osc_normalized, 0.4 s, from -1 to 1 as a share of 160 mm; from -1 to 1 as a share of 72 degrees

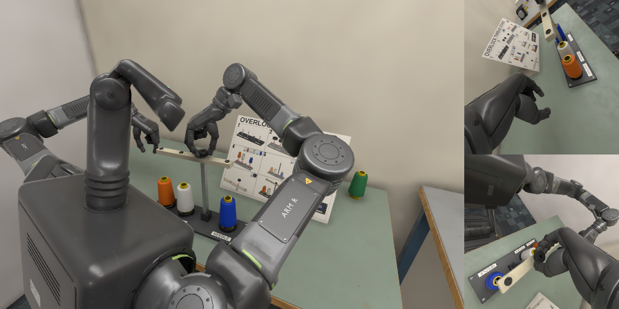R 400 99 1006, 0 -1 -100, -67 74 -1, 20, tips 14 29 125, 24 63 126, 6 64 126, -9 40 62, -21 40 56. L 405 401 908, 0 0 -100, -50 87 0, 17, tips 15 -25 124, 15 -70 126, 6 -43 74, -9 -40 66, -21 -39 59. Base. Camera -30 -364 1333, 68 56 -47, 64 -77 1

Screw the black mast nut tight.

[-0.016, 0.011, 0.000, -0.006, -0.001, -0.590, 0.90, 0.008, 0.030, -0.012, -0.005, -0.009, -0.007, 0.002, -0.013, -0.011, -0.005, 0.003, -0.026, -0.002, 0.003, -0.015, 0.000, 0.000, 0.000, 0.000, 0.000, 0.000, 0.66, 0.000, 0.000, 0.000, 0.000, 0.000, 0.000, 0.000, 0.000, 0.000, 0.000, 0.000, 0.000, 0.000, 0.000, 0.000, 0.000, 0.000, 0.000]
